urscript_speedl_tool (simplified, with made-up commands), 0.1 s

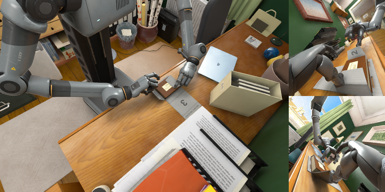R 103 625 395, 79 58 20, 48 -79 38, 41, tips 17 8 117, 27 86 118, 6 44 75, -13 41 66. L 230 659 426, -35 78 -52, 25 61 75, 38, tips 17 -10 115, 27 -85 119, 6 -44 75, -13 -40 67. Base. Camera 1378, 7 88 47, 100 -8 0

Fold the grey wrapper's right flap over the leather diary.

right: speedl(in_tool([0.021, 0.093, 0.046, -0.26, 0.02, 0.11]), a=5)
right: rq_move(153)
right: set_thumb([0.000, 0.000, 0.000])
right: set_index([0.000, 0.000, 0.000])
right: set_middle([0.000, 0.000, 0.000])
right: set_ring([0.000, 0.000, 0.000])
left: speedl(in_tool([0.000, 0.000, 0.000, 0.00, 0.00, 0.00]), a=5)
left: rq_move(114)
left: set_thumb([0.000, 0.000, 0.000])
left: set_index([0.000, 0.000, 0.000])
left: set_middle([0.000, 0.000, 0.000])
left: set_ring([0.000, 0.000, 0.000])
set_base([0.000, 0.000, 0.00])
